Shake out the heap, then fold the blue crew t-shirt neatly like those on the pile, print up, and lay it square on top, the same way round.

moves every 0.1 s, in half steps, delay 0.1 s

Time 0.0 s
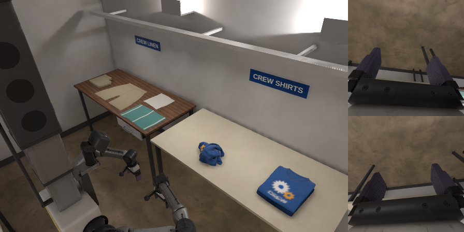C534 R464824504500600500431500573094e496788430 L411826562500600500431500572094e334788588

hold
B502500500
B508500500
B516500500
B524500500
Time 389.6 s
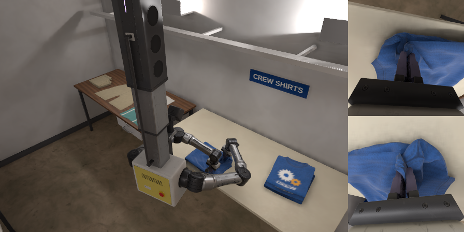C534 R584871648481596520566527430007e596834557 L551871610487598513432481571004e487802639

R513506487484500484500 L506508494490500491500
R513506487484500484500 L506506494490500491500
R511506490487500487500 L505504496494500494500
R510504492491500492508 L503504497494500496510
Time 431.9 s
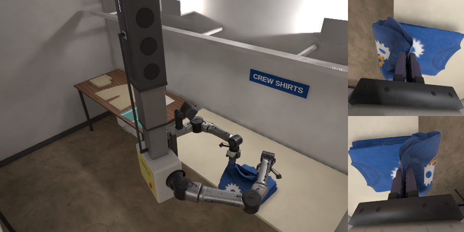C534 R624823537493599493432490428006e586788471 L583823580493599493576510564007e526778638

R517508518499500503500 L517508518499500503500
R520510521 L519510519499500503500
R522514520498500501500 L522514520
R522514522498500501500e508494535 L522514522498500501500
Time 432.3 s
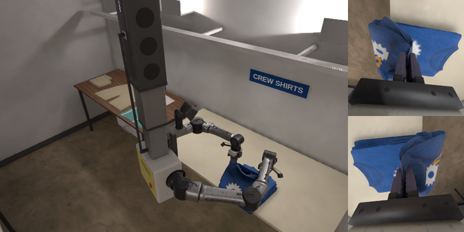C534 R627824541491599492432488428006e587789476 L587825584491599492576512564007e526779638

R522514522 L522514522
R522514522498500501500 L522514522499500503500
R522516520 L522516520
R522518520498500501500 L522518520
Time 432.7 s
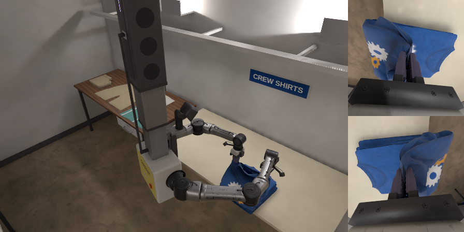C534 R632828546490599491432487428006e589789483 L592828589490599491575513564007e527782636

R522518520 L521518518
R522520520501500497500 L522518520501500497500
R521520518 L522518520e502504493
R521520518503500497500 L520520521501500497500e504502492
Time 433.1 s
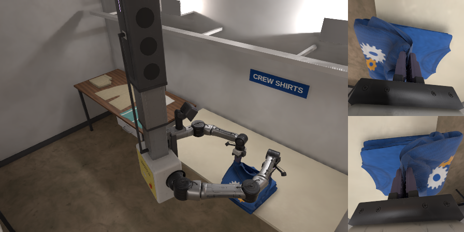C534 R637832550491599491432487428006e589790490 L596832593491599491575513564007e528784634

R522520520 L520522521503500497500
R520522521501502497500 L519524519
R519520517501500497500 L519520517503500497500
R516520516503500497500 L518518515
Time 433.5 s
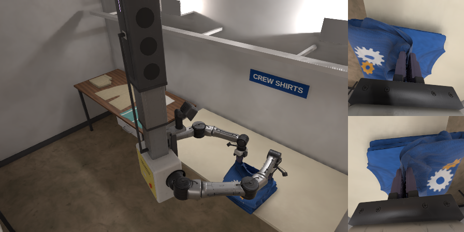C534 R641836554492599492431489428006e589791496 L600836597492599493576511565007e529786632

R515516512 L515516512
R510512509 L510514509
R506506504
hold
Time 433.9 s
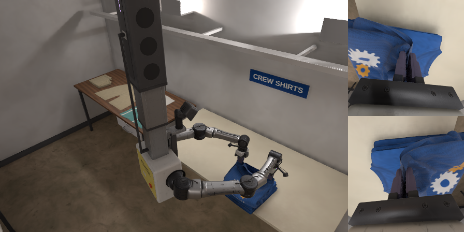C534 R643839556493600494431491428006e589793501 L603839599493600494576509565007e529788630

hold
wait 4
R499498503
hold
hold
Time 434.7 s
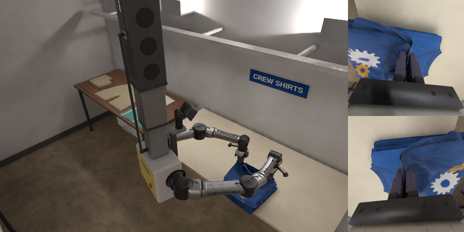C534 R643839556493600494431491428006e589793501 L603839599493600494576509565007e529788630

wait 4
R506504504501500497500 L506504504501500497500
R509508508503500497500 L510508509503500497500
R513514513503500497500 L513514513505500496500
R515516514503500497500 L515516514505500496500
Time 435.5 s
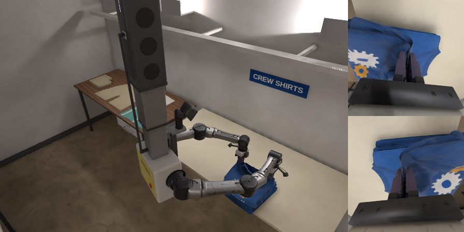C534 R644840557495600495431493428006e589793502 L604840600494600495576508565007e529788630

R518520515504500494500 L517518518505500496500
R518520515504500494500 L517520518504500494500
R516522516504500494500 L516522516504502494500
R513522514504500494500 L515522514504500494500
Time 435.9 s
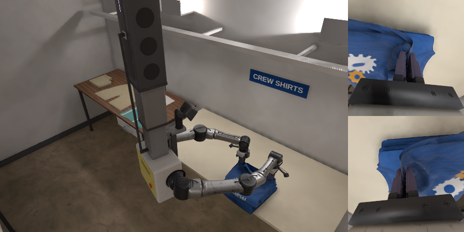C534 R648844560498600498431497427006e588795506 L607844603498600498576503565007e530790627

R515524514506500494500 L515522512504500494500
R515524512506500494500 L513524513506500494500
R513526513506500494500 L513526513506500494500
R511526513506500494500 L513526513506500494500
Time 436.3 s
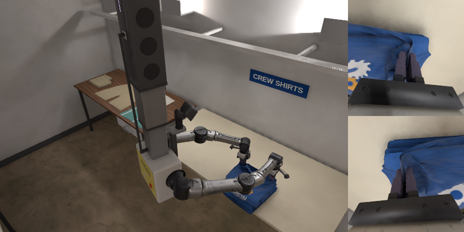C534 R651849563502600502431502427006e587797510 L610849606501600502576498565007e531793625

R512524511506500494500 L512524511506500494500
R511522509504500494500 L511522509506500494500
R508518506504502494500 L509518508504500494500
R504514507 L504514507503500497500
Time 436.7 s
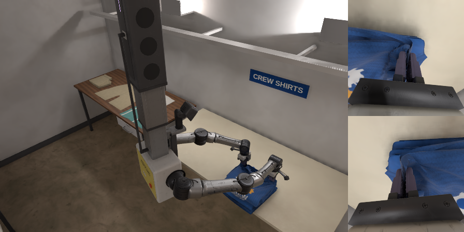C534 R653854565506600505432508427006e587800512 L612854608506600506576492565007e531796623

R503508503501500497500 L501508504
hold
hold
hold
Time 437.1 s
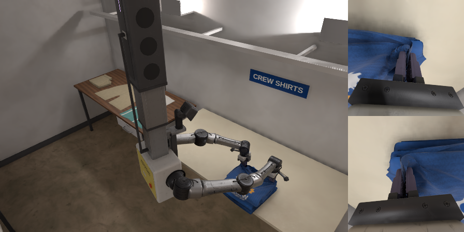C534 R654856566508599507432510428006e586801513 L613856609507600507576490565007e531797622

hold
R497504499 L500506500
R497508497499500503500 L497510499499500503500
R496512495498500505500 L496512495497500503500
R495512498497500503500 L496512495497500503500
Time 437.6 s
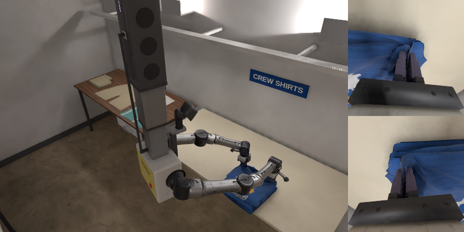C534 R653857565506600506431509428006e586802512 L613857608506600506576492565007e531797622

R495514498497500503500 L495512498497500503500
R496512495497500503500 L494512496497502503500
R497508497
R497504499498500501500
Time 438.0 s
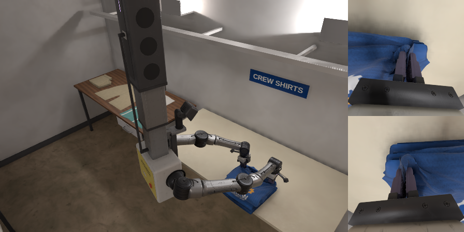C534 R653859565504600504431506428006e586803514 L612859608504600504576494565007e531799621

hold
R499502498
hold
R499502498500500500510 L499504498500500500509
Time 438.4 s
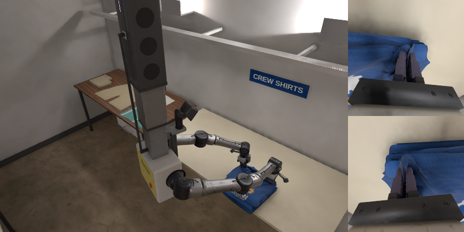C534 R653860565504600504431505427006e586803515 L612859608504600504576494565007e531799621

R501502504503500497500 L503504501501500497500
R506502506504500494524 L506504504505500496523
R510502509506500494500 L508502510506500494500
R512500511506500494525 L512502511506500494535
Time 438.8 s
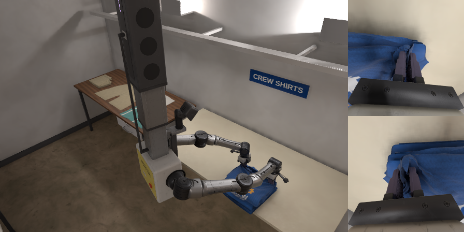C534 R653860566507600506432509428021e586803514 L613860608506600506576492564012e531799621

R513498513504500494500 L513500514506500494500
R513498513504500494509 L512500511504500494518
R513498513504500494500 L510498511504500494500
R512500511506500494500 L512498511506500494503
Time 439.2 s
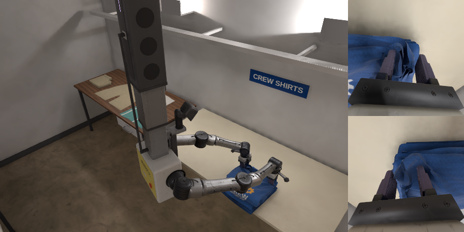C534 R656860568511599510432514428044e585803517 L615860611511599510575486564043e531799620

R513498513508500493500 L515498512508500493500
R515494512508500493500 L515496514508500493500
R510488511506500494500 L510488509506500494500
R509480508504500494503 L505480509504500494500
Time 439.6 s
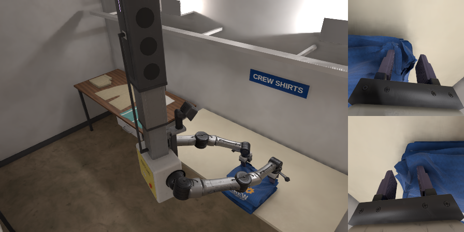C534 R659859571515598515433521429044e585803519 L618859614515598515575479563046e532799618

R507472502 L503470508
R504462501 L501462504e501470515
R501456497 L499456503
R499452492497500503500 L494454500497500503500
